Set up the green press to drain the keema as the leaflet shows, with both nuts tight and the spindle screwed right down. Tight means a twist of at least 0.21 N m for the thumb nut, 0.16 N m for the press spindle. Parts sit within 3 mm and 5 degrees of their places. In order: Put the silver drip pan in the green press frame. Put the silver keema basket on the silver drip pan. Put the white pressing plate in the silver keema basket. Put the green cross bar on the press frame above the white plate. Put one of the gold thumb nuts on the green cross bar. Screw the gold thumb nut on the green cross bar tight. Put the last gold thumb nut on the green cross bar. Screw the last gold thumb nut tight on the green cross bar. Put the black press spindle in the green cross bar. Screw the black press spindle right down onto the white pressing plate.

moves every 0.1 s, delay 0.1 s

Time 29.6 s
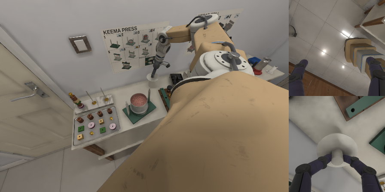C552 R516632401481598508466501406019t500483645i500518646e560540357 L374580188500600500556500583126t500575646i500426647e411488150 E444552

R456488465499493500500
R457490466500493500500
R457490465500493500500
R457490465499493500500
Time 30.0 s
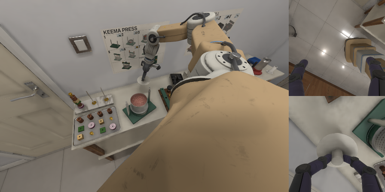C552 R497628387481598506475501403019t500483645i500518646e555538358 L374580188500600500556500583126t500575646i500426647e411488150 E444552

R459490465499493500500
R464490459499494500500e475493503
R473491455500494501500
R490492450500495501500
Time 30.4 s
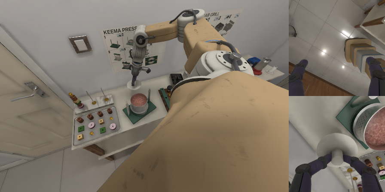C552 R482624371480598504484501401019t500483645i500518646e546536360 L375580188500600500556500583126t500575646i500426647e412488150 E444552

R509495448
R524496452499498500500
R530498458
R527499468499500500500
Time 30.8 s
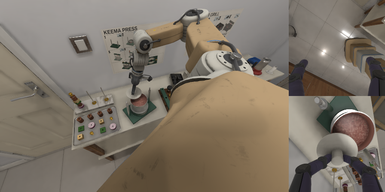C552 R489623351480598504488501401019t500483645i500518646e552537359 L375580188500600500556500583126t500575646i500426647e412488150 E444552

R519500478
R509499489
hold
hold
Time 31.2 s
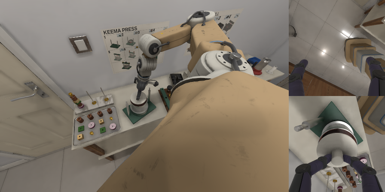C552 R493623345479598503487500401019t500483645i500518646e555538358 L374580189500600500556500583126t500575646i500426647e411488150 E444552

R501499499
R501500499
R502506498
R503512498
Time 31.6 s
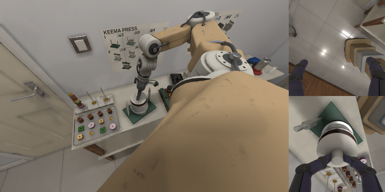C552 R493625345480598503487500401019t500483645i500518646e555538358 L374580188500600500556500583126t500575646i500426647e411488150 E444552

R502515499
R501514500
R501513499
R501512499e496503501
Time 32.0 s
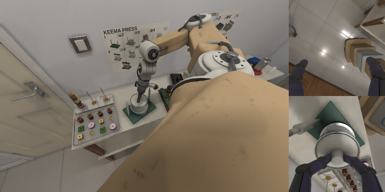C552 R494631345480598503487500401019t500483645i500518646e554541359 L374580188500600500556500583126t500575646i500426647e412488150 E444552

R501506499e497500501
R501501499e499499501
hold
hold
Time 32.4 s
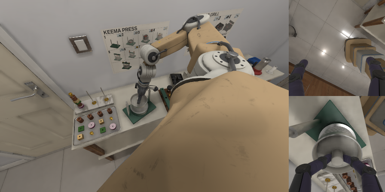C552 R494633345479598503487500401019t500483645i500518646e554541359 L374580188500600500556500583126t500575646i500426647e411488150 E444552

Rt500515494i500477490
Rt500505498i500492497
Rt500499500i500501500
Rt500497500i500503500
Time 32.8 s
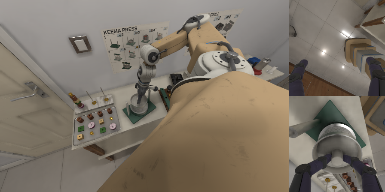C552 R494633345479598503487500401021t500481645i500519646e554541359 L374580188500600500556500583126t500575646i500426647e411488150 E444552

Rt500495500i500505500
Rt500493500i500506500
Ri500504501
hold
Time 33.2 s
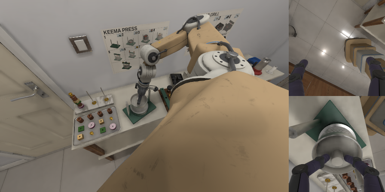C552 R494634345480598503487500401034t500474646i500525646e554541359 L374580188500600500556500583126t500575646i500426647e411488150 E444552

R501497499
R501489499
R500478499
R500462499
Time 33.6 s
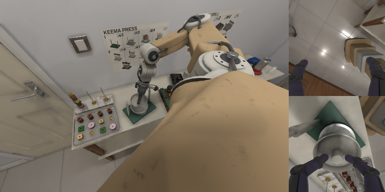C552 R494629345479598503487500401035t500473646i500526647e555539358 L374580188500600500556500583126t500575646i500426647e412488150 E444552

R501453499
R501459499
R501470500
R500484500
